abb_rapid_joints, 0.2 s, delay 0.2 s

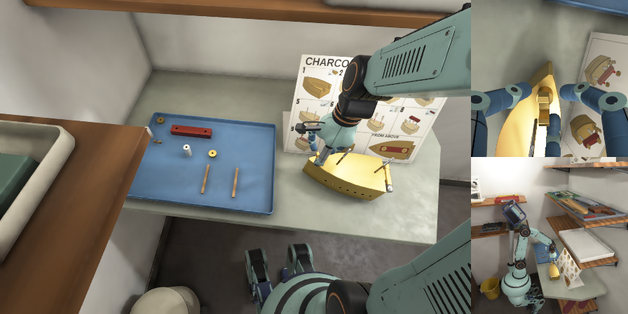R joints 12 -2 125 3 45 20, 326 -73 106, 0 0 -100, 82 -57 1, 39, tips 0 -32 146, 21 10 145, -20 18 145. Torso joints 162. Base. Head -7 59. Camera 48 202 597, 51 -6 -86, -11 -99 0
MoveAbsJ [12.5,-1.8,125.2,3.2,45.5,20.0], vmax, fine, tool0;
g_MoveTo 38.5;
Set_thumb [0.0,-31.8,145.8];
Set_index [21.1,10.1,144.9];
Set_middle [-20.0,17.6,144.7];
Set_torso [162.3];
Set_base [0.0,0.0,0.0];
Set_head [-6.5,58.9];

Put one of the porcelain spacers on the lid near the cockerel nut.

MoveAbsJ [12.5,-1.9,125.3,3.3,45.4,20.0], vmax, fine, tool0;
g_MoveTo 40.5;
Set_thumb [0.0,-28.9,146.7];
Set_index [23.4,13.6,146.7];
Set_middle [-24.4,14.6,146.3];
Set_base [-0.1,-0.1,0.0];
